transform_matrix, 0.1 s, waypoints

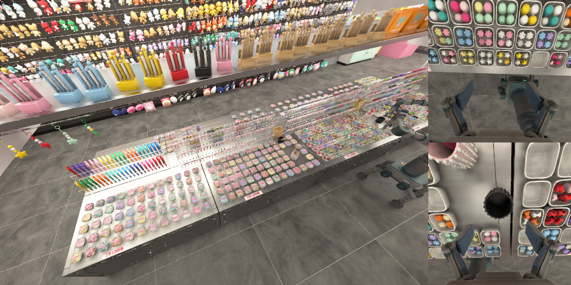R 653 -233 133, -2 1 -100, -1 -100 -1, 96. L 449 227 230, 0 0 -100, 0 -100 0, 96. Base. Camera -97 2532 1488, 66 -19 -73, -34 -94 -6
right matrix: 1.000 -0.007 -0.020 0.653 -0.007 -1.000 0.006 -0.233 -0.020 -0.006 -1.000 0.133; gripper: 0.096
left matrix: 1.000 0.000 0.003 0.449 0.000 -1.000 -0.004 0.227 0.003 0.004 -1.000 0.230; gripper: 0.096
base: 0.000 0.000 0.000

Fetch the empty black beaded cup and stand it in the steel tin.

right matrix: 1.000 -0.007 -0.013 0.661 -0.007 -1.000 0.006 -0.232 -0.013 -0.006 -1.000 0.118
left matrix: 1.000 0.000 -0.001 0.448 0.000 -1.000 0.001 0.227 -0.001 -0.001 -1.000 0.231
